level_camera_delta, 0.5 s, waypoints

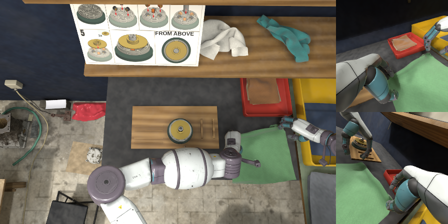R 566 1117 201, -14 99 10, -65 -16 74, 37, tips 21 29 153, 30 87 155, 6 87 155. L 323 1122 131, 32 94 -12, 0 -12 -99, 46, tips 21 -25 153, 30 -92 154, 6 -92 154. Base. Camera 1209, 0 97 26, 100 0 0

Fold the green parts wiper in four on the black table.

R501499479505511502512t500494500i500506500m500506500 L501499484513502505503t500502500i500499500m500499500 B500500500
